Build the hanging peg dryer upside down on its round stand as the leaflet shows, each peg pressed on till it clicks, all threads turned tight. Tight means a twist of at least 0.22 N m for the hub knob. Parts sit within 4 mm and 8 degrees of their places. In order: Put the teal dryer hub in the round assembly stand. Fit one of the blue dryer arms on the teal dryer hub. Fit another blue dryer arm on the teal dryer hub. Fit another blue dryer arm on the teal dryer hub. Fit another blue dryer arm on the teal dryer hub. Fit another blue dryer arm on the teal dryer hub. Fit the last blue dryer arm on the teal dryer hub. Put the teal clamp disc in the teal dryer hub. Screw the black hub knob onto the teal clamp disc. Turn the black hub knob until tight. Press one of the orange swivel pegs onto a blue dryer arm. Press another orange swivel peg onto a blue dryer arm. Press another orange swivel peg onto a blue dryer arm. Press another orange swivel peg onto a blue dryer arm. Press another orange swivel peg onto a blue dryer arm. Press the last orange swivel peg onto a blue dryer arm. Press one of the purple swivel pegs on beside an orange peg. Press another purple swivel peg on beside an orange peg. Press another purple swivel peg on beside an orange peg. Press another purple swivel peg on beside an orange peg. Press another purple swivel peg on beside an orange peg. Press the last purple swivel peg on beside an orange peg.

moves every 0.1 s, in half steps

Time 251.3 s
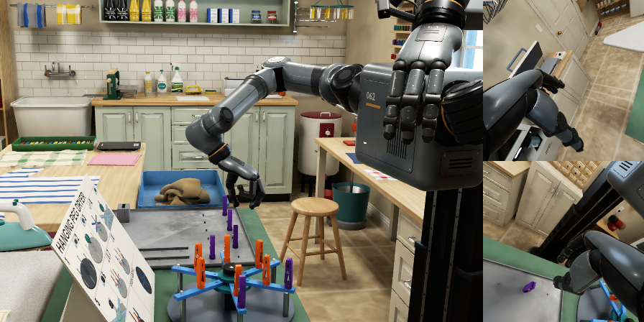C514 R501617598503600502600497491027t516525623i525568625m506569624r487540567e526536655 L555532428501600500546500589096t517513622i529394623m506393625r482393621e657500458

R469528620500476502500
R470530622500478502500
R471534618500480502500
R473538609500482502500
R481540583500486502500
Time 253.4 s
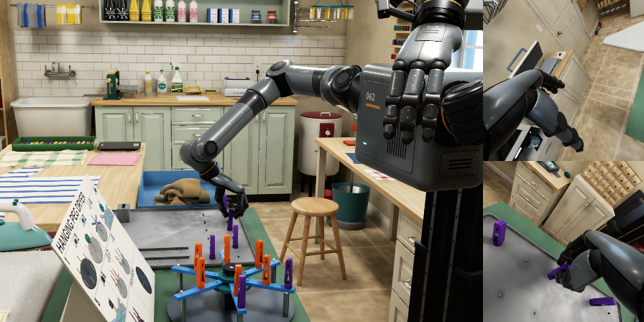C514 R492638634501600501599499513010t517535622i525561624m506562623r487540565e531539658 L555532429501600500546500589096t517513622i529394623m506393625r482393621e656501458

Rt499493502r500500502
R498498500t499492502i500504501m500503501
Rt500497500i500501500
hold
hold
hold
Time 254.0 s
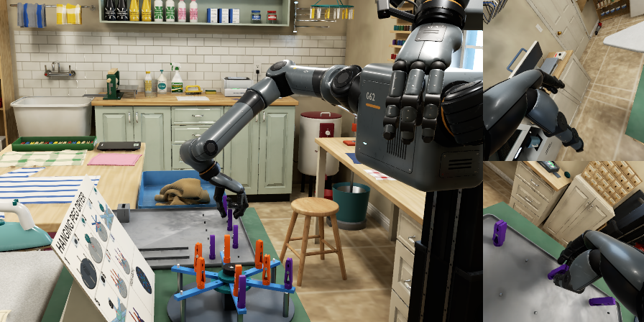C514 R492638634501600501599499513020t517529623i525565625m506565625r487540567e531539658 L555532428501600500546500589096t517513622i529394623m506393625r482393621e656501458

Rt500503500i500497500m500497500
Rt500505500i500495500m500495500
Rm500495500
Rt500504500i500495500m500494500
Rt500504500i500495500m500494500
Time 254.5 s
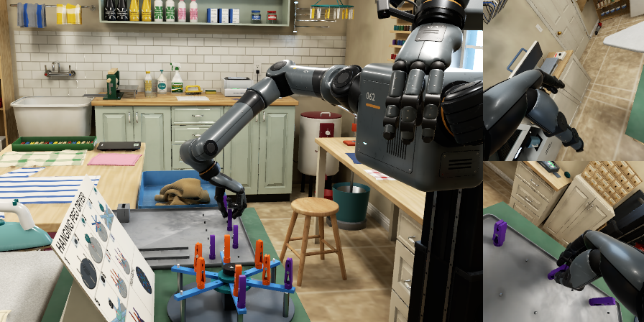C514 R492638634501600501599499513009t517533624i525559625m506558625r487540567e531539658 L555532428501600500546500589096t517513622i529394623m506393625r482393621e656501458

Rt500499500i499495500m500497500
Rt500506498i500497499m500497498
Rt502517494i500494497m500493496r500500497
Rt503528489i499490495m500489494
Rt504528488i499488494m500488493r500500497
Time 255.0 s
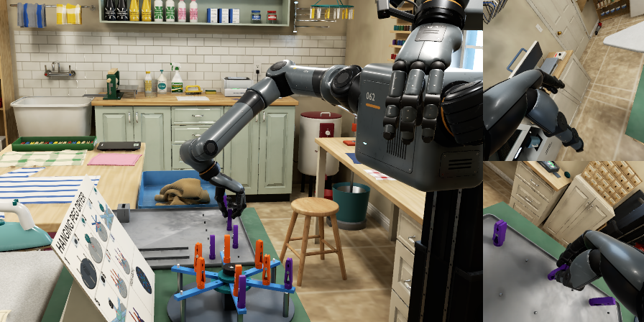C514 R492638634501600501599499513006t517536623i524558624m506557625r487540564e531539658 L555532429501600500546500589096t517513622i529394623m506393625r482393621e656501458

R501496498i499486494m500487493r500500497
R500474490500502500500t503526489r500500497
R497454478500504500500t503525489r500500497
R490448449500510500500r500500497
R484452417500516500500
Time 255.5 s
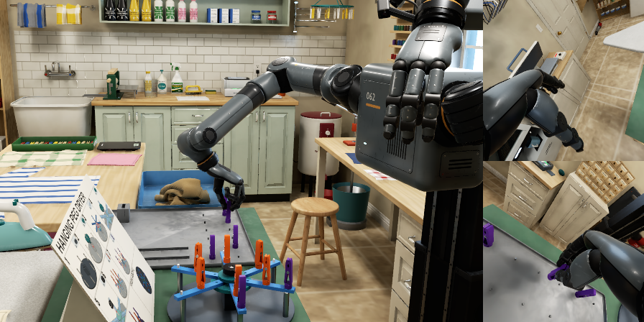C514 R491629625501600501600499508005t517536623i525558624m506557624r487540560e531536658 L555532429501600500546500589096t517513622i529394623m506393625r482393621e656501458

R483460401500520500500r500501497
R479466396500522500500
R477470396500522500500
R476472399498522500500r500501499e462516468
R476474399498524499500e461514464
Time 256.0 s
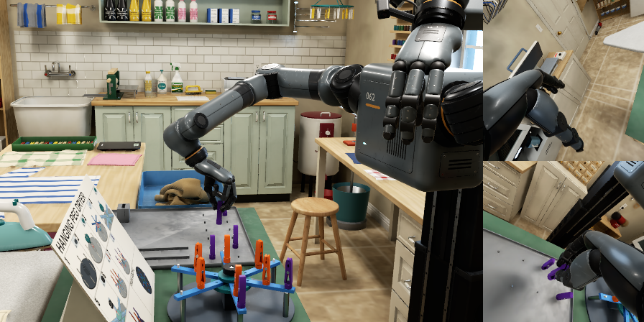C514 R485620597500600501599500487005t517536623i525558624m506557624r487542557e521541651 L555532429501600500546500589096t517513622i529394623m506393625r482393621e657501458

R474476397498526499500
R473478395498526500500
R471478396499526502500
R470480398498526500500
R469480396498526500500
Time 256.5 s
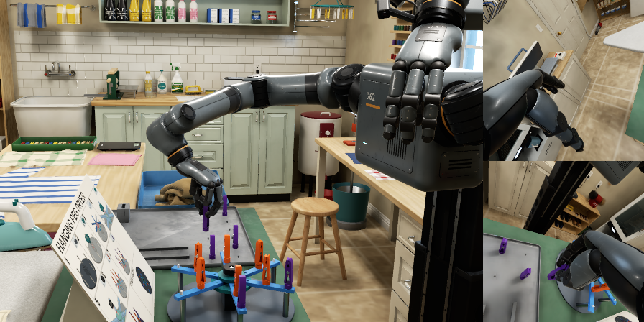C514 R477614568501600501593499462005t517536623i525558624m506557624r487542557e511547638 L555532428501600500546500589096t517513622i529394623m506393625r482393621e657500458

R469482396500526500500e462508437
R469484396500526502500
R471486396499526502500
R471486394499526502500
R473488395498524500500
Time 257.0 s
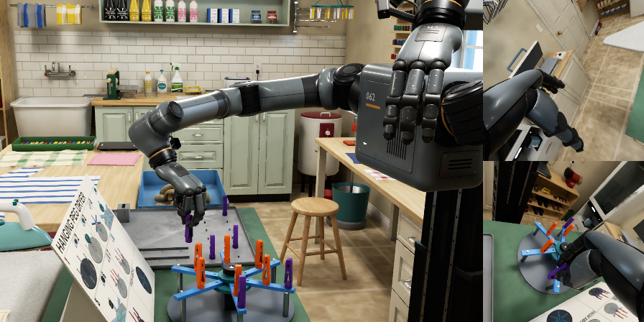C514 R469610539501600501581500441005t517536623i525558624m506557624r487542557e502550620 L555532428501600500546500589096t517513622i529394623m506393625r482393621e656501458

R475492393498524500500
R481496394499524502500e484500424
R489500392499522502500e490496424
R501508393499520502500e494502423
R513518398499520502500
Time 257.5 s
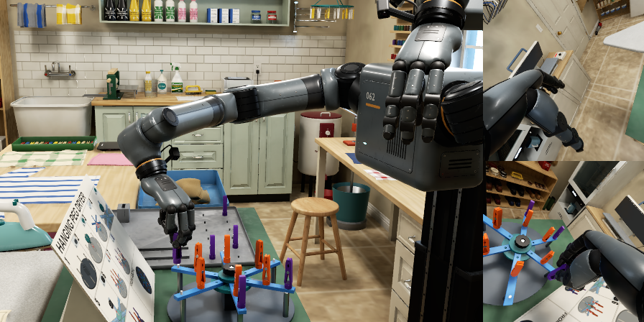C514 R467610509501600501567501426005t517536623i525558624m506557624r487542557e498550597 L555532428501600500546500589096t517513622i529394623m506393625r482393621e657500458

R517532426499516502500
R517538459499510502500
R511528485
R502510500
hold
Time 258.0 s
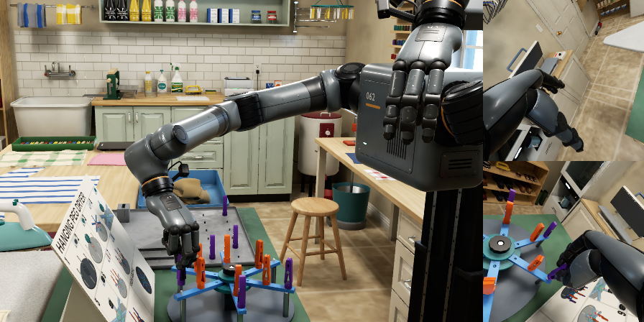C514 R470616501500600501562501422005t517536623i525558624m506557624r487542557e499554590 L555532429501600500546500589096t517513622i529394623m506393625r482393621e657500458

hold
hold
hold
R498508499500496498500
R498514499497490497500
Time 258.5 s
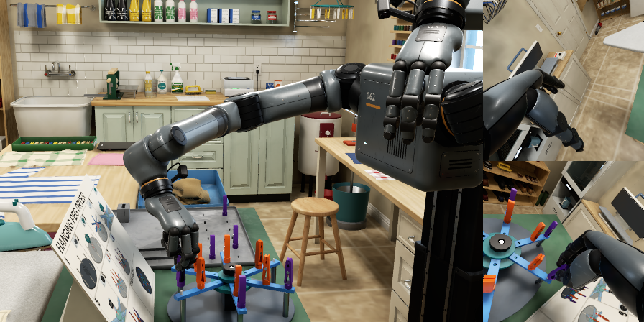C514 R469618501500600500564500423005t517536623i525558624m506557624r487542557e500554590 L555532428501600500546500589096t517513622i529394623m506393625r482393621e656500458

R500512498
R500508500
R502506500
R502506501
R500504502
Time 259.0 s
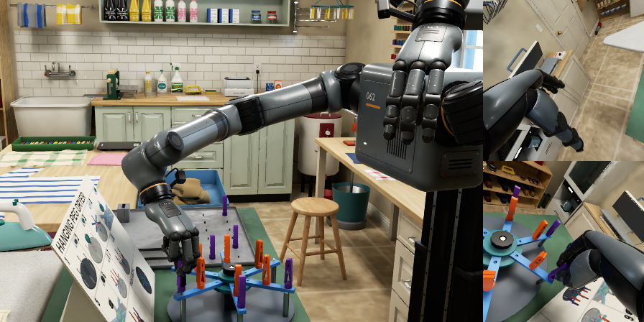C514 R470620500501600499565499424005t517536623i525558624m506557624r487542557e500556588 L555532428501600500546500589096t517513622i529394623m506393625r482393621e656500458

hold
hold
hold
R500508500
R500516500
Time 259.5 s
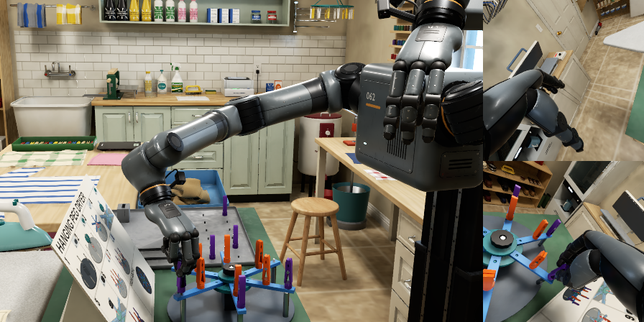C514 R470620500501600499565499424005t517536623i525558624m506557624r487542557e500556588 L555532428501600500546500589096t517513622i529394623m506393625r482393621e657500458

R500520500
R499522502
R499520502
R498518500
hold
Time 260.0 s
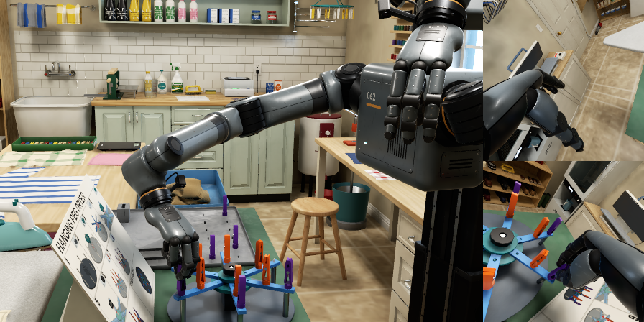C514 R470622500501600499565499424005t517536623i525558624m506557624r487542557e501557587 L555532429501600500546500589096t517513622i529394623m506393625r482393621e657500458

hold
R500506502t502519493i499489496m500490495
R500502502t501507498i500496499m500497499
R498500500t500499500i500501500m500501500
R498496500500498498500t500499500i500501500m500501500
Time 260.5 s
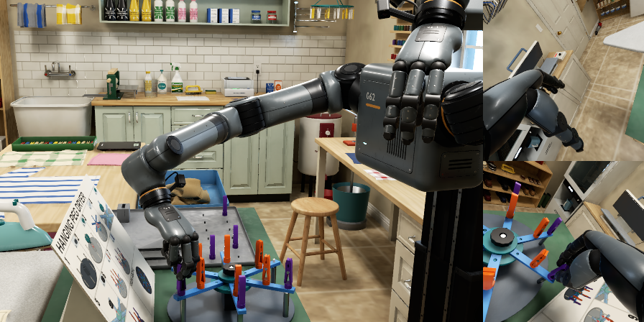C514 R470622500501600499566499424008t517534623i525560625m506558625r487542557e501557587 L555532428501600500546500589096t517513622i529394623m506393625r482393621e656501458

R500480502t500499500i500502500m500501500
R502462501500500500500t500498500i500502500m500502500e492478510
R501450506t500495500i501505500m500507500r500499502
R502448518500502500500t500492500i501507500m500510500r500499505
R507458556500504500500m500508500r500498506
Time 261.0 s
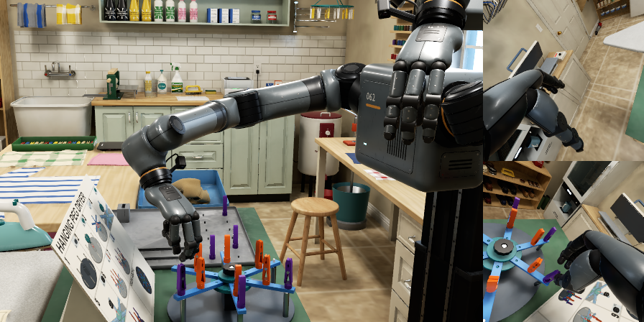C514 R470611503501600499565498424022t517528623i525566624m506567625r487541560e499553591 L555532428501600500546500589096t517513622i529394623m506393625r482393621e656501458

R511476596500508500500i500504500m500504500r500499506
R512490619500510500500r500499505e511486623
R514498626502510500500e523482622
R516504626502510500500r500500502e534484615
R517506623501512498500e542482609
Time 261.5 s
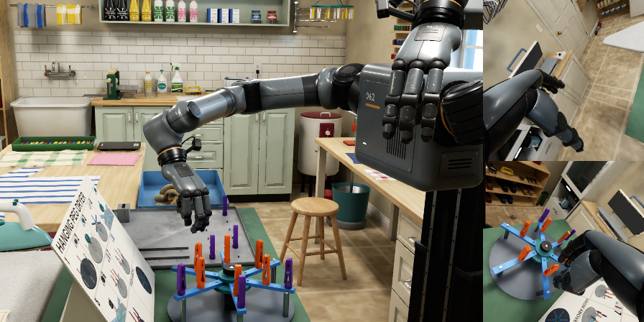C514 R473609536500600499557499418027t517525623i525569625m506569625r487540566e503549624 L555532429501600500546500589096t517513622i529394623m506393625r482393621e656501458

R517508621501512498500e551476603
R515510624502512500500
R515510624502512500500
R515510624501514498500
R515512622501514498500
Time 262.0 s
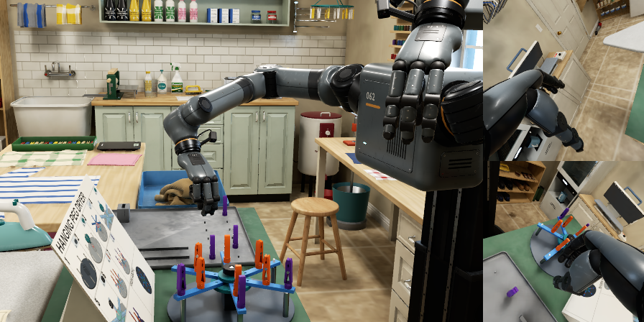C514 R477611569501600500546499411027t517525623i525569625m506569625r487540566e519541649 L555532429501600500546500589096t517513622i529394623m506393625r482393621e656500458

R513514622502514500500
R514514618502512500500
R514514618502512500500
R514516620500514500500
R513516622500514500500
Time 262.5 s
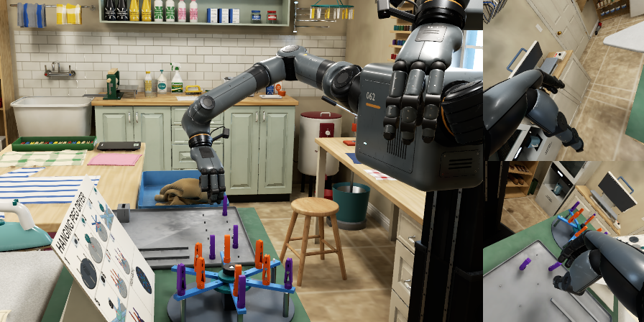C514 R481615603500600500534500406027t517525623i525569625m506569625r487540566e537528661 L555532428501600500546500589096t517513622i529394623m506393625r482393621e657500458

R513516622501512498500
R514518618501512498500
R514522620502512500500
R512522618502512500500
R512522618502512500500
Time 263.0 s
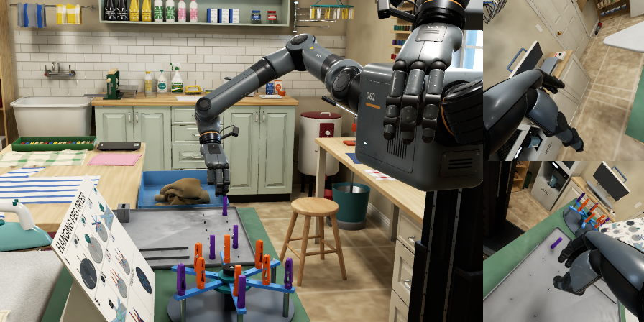C514 R485620636501600501523500403027t517525623i525569625m506569625r487540566e545520663 L555532428501600500546500589096t517513622i529394623m506393625r482393621e657500458

R512524620500512500500
R513530614500510500500
R513534606502510500500
R510534584502508500500
R507532554
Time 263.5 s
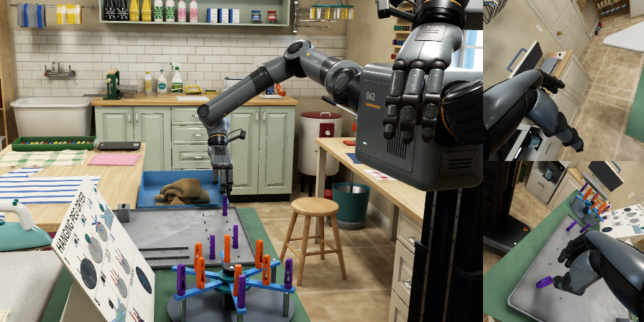C514 R488629664501600501515500401027t517525623i525569625m506569625r487540566e544525664 L555532429501600500546500589096t517513622i529394623m506393625r482393621e657500458

R502518526502502500500
hold
R500500500
hold
R500502500t500501501i500498500m500497500
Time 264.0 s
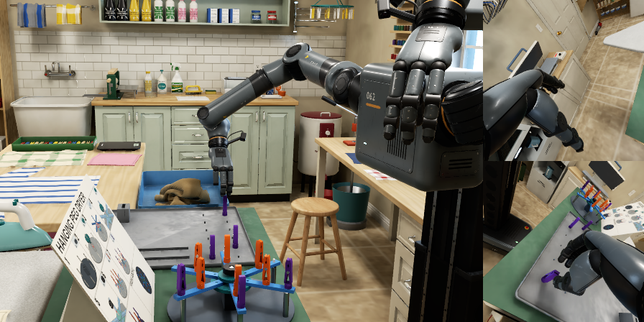C514 R488630666501600501514501401027t517525623i525569625m506569625r487540566e543527664 L555532428501600500546500589096t517513622i529394623m506393625r482393621e657500458

R502508501t500504501i500496500m500496500
R502518501t500502500i500499500m500498500
R502534500t501511497i500494499m500494498r500500499e489520498
R502544500t500503499i500499500m500498499r500500501e481526496
R500530500498500500500t501508498i500496499m500496498r500500498e487520497
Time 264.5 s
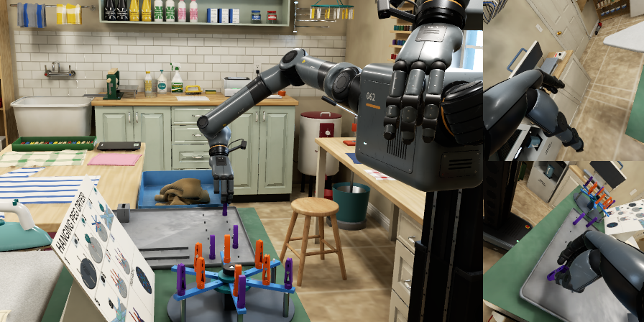C514 R489638666501600501514501401014t517533622i525564624m506563624r487540566e541531664 L555532428501600500546500589096t517513622i529394623m506393625r482393621e657501458

Rt500496501i500501500m500502501r500500501
R500500500
Ri500502501
hold
Rt500501500i500499500m500498500
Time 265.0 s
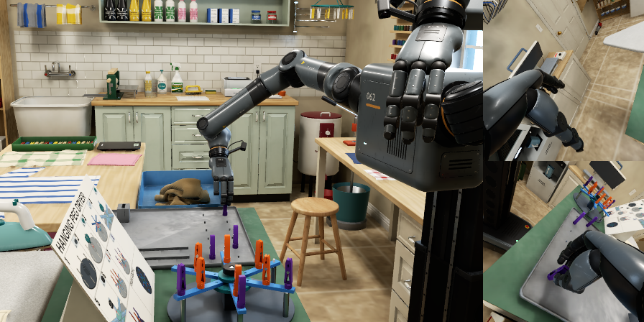C514 R489638666501600501514500401019t517529623i525565625m506564624r487540567e540532663 L555532428501600500546500589096t517513622i529394623m506393625r482393621e656501458

Rt500504501i500495500m500495500
hold
Rt500504500i500495500m500495500
Rt500505500i500495500m500495500
Rt500501500i500499500m500495500
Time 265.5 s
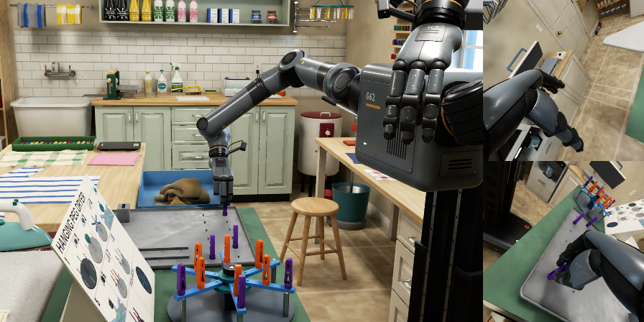C514 R489638666501600501514500401010t517533624i525559625m506558625r487540567e540532663 L555532428501600500546500589096t517513622i529394623m506393625r482393621e656501458

Rt500506498i500497499m500498499
Rt501517494i499493497m500494496r500500497
Rt503527489i499488495m500490494
Rt503528488i499486494m500488493r500500497
R502496500m500487493r500500497
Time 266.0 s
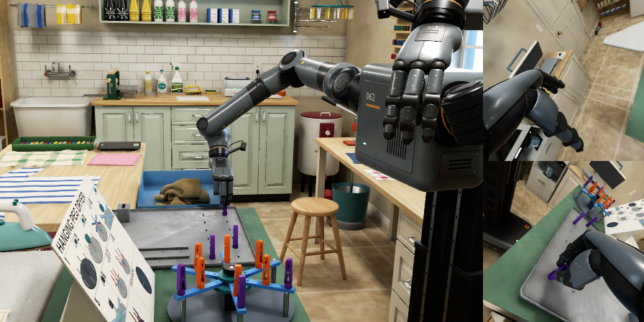C514 R489638666501600501514500401006t517536623i525558624m506557624r487540564e540532663 L555532429501600500546500589096t517513622i529394623m506393625r482393621e656501458

R503476493500496500500m500487494r500500497
R505454478500488500500r500500497
R513448441500474500500r500500497
R523450406500460500500
R528458386502450500500t504526489r500501497
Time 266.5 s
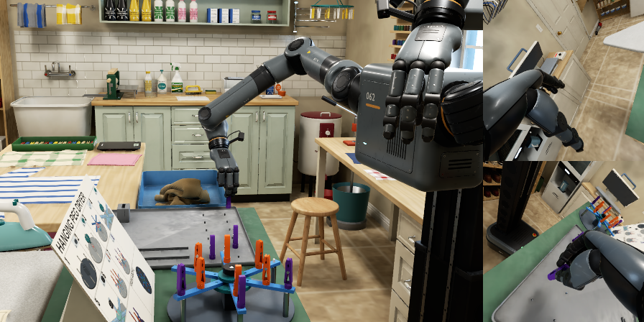C514 R492627651501600501537501407006t517536623i525558624m506557624r487540559e544523663 L555532429501600500546500589096t517513622i529394623m506393625r482393621e656501458

R529464380502446500500
R527470382500442498500
R529472382498438499500r500501499
R529476382500436498500
R531476378500436498500
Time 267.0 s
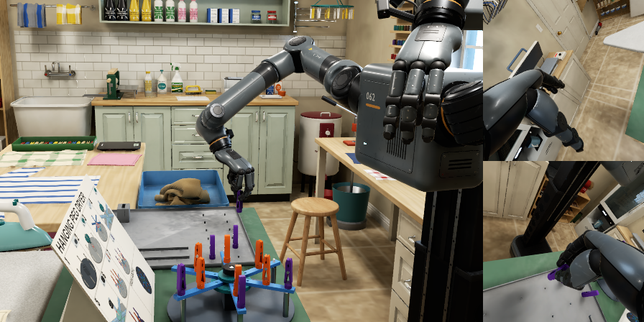C514 R500619618501600501582500443006t517536623i525558624m506557624r487542557e543521662 L555532429501600500546500589096t517513622i529394623m506393625r482393621e656501458

R529478378500436500500
R529480378500434500500
R529482378500434498500e429566468
R529484378500434498500e416572448
R529486378500436498500e411576427
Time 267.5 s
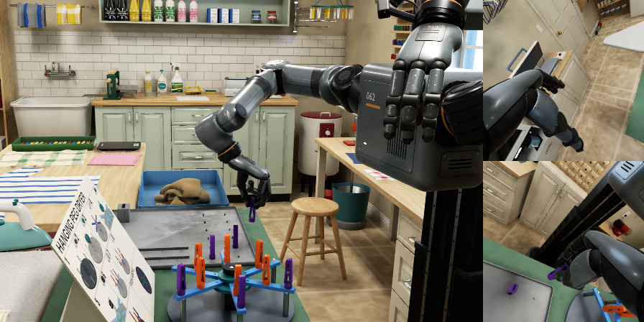C514 R508614584501600502600499502006t517536623i525558624m506557624r487542557e525538654 L555532429501600500546500589096t517513622i529394623m506393625r482393621e656500458

R529488378498438499500e415574411
R530490378498440500500e419564392
R532492375498442500500e420538373
R530498378500448500500e428504361
R528504386500454500500e443480364
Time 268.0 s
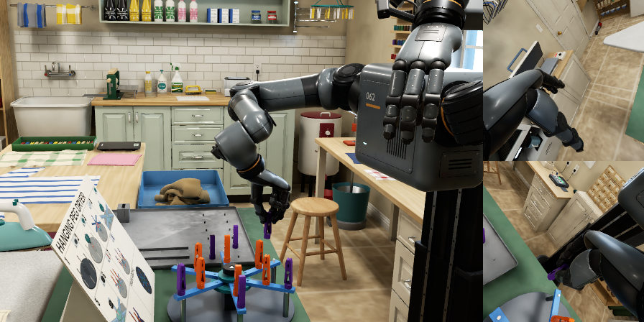C514 R516612551500600502584499554006t517536623i525558624m506557624r487542557e503551623 L555532428501600500546500589096t517513622i529394623m506393625r482393621e656501458

R521518415498466500500e466482391
R514526447498478500500e485500429
R507518478e496506466
hold
hold
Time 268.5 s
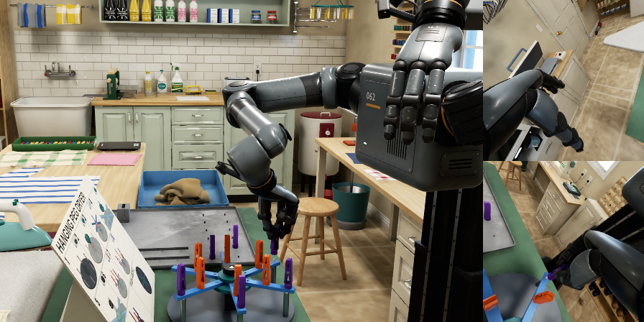C514 R519616541500600502576499565006t517536623i525558624m506557624r487542557e499549606 L555532429501600500546500589096t517513622i529394623m506393625r482393621e657500458

hold
R500510500502486500500e497492486
R502518500504474499500e495484468
R502514500502480501500e496486474
R500508500
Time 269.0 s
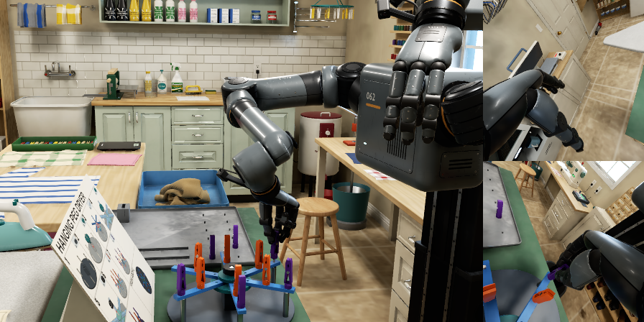C514 R519619541499600503567498575006t517536623i525558624m506557624r487542557e498547602 L555532428501600500546500589096t517513622i529394623m506393625r482393621e656500458

R500506502
R499506502
hold
R500504500
hold
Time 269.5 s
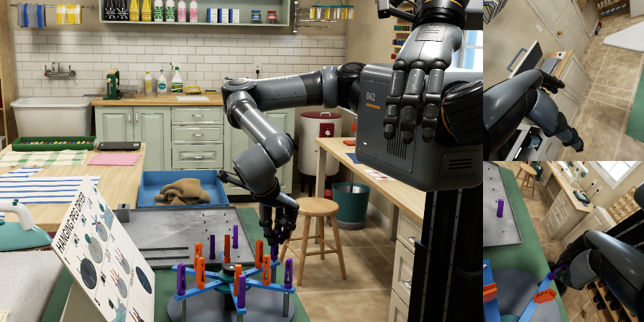C514 R519620541499600503567498574006t517536623i525558624m506557624r487542557e498547602 L555532428501600500546500589096t517513622i529394623m506393625r482393621e656501458

hold
R500508502
R500516502
R500520500
R500522500
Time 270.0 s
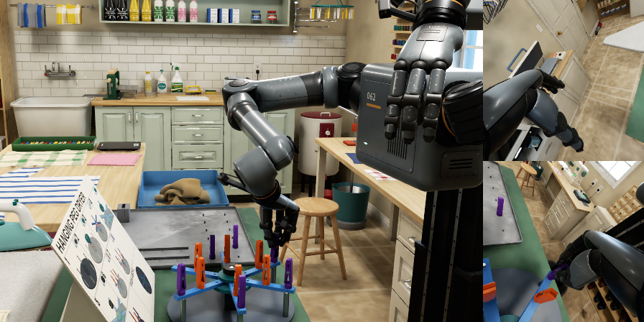C514 R519622541499600503567498574005t517536623i525558624m506557624r487542557e498548601 L555532429500600500546500589096t517513622i529394623m506393625r482393621e657500458

hold
hold
R499508502
R500502500
R501502498
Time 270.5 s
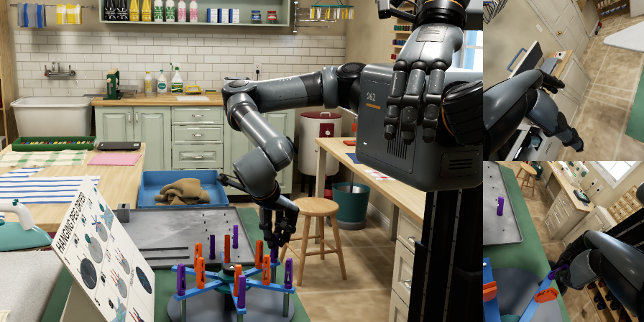C514 R519622541499600503567498574006t518536623i525558624m506557624r487542557e498548601 L555532428501600500546500589096t517513622i529394623m506393625r482393621e657501458

R503502497
R503502497
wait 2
Rt502520492i499490496m500491495r500501500
R502500500t500507498i500496499m500497499
Rt500499500i500501500m500501500r500499500
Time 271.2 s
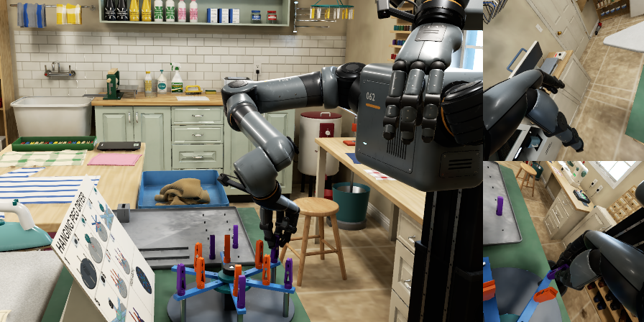C514 R519621540499600503567498574007t518535623i525559624m506558624r486543557e498548601 L555532428501600500546500589096t517513622i529394623m506393625r482393621e656501458

R502494500t500499500i500501500m500501500r500499500
R502480500t500499500i500502500m500502500
R500464500t500499500i500502500m500502500
R500456500502504500500t500495500i501505500m500506500r500500502
R500456500500514500500t499492500i501508500m500509500r500499505
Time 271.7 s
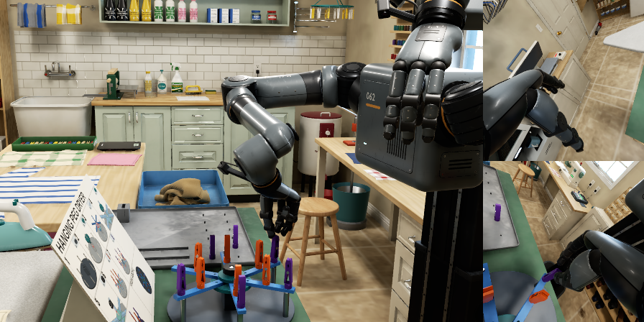C514 R519614540499600504569498573016t518530624i525564624m506563624r487542558e498545602 L555532428501600500546500589096t517513622i529394623m506393625r482393621e656501458

R494468501500536500500i501506500r500499505
R486480501500558498500r500499506e503486540
R480488501500568498500r500500505e507490546
R477490499500570498500r500500504e510494549
R477494499500572498500e513494553
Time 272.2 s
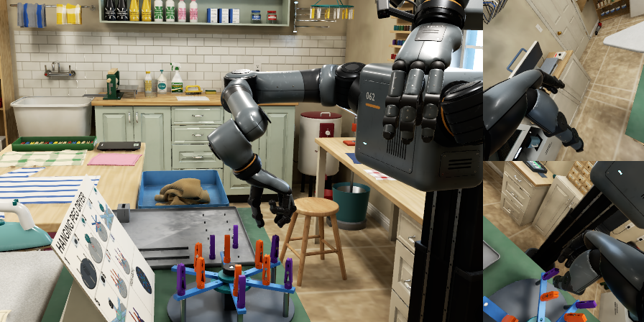C514 R515609540501600503597498524027t517525623i525568624m506569625r487540566e499542612 L555532428501600500546500589096t517513622i529394623m506393625r482393621e656500458

R479496499498574500500e516490558
R479498499498574500500e519488561
R477498499500572500500 Le500496502
R475498500500572500500
R475500500498572500500
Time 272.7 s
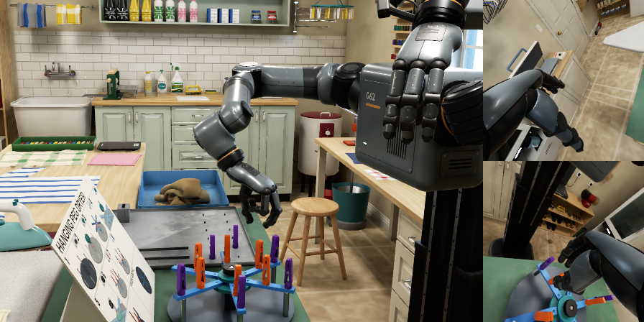C514 R509608540502600502590499455027t517525623i525568624m506569625r487540566e504538627 L555532428501600500546500589096t517513622i529394623m506393625r482393621e656500458

R478502501498572500500
R478500501498572500500
R475502500498572500500
R475502500500572500500
R474504502500572502500
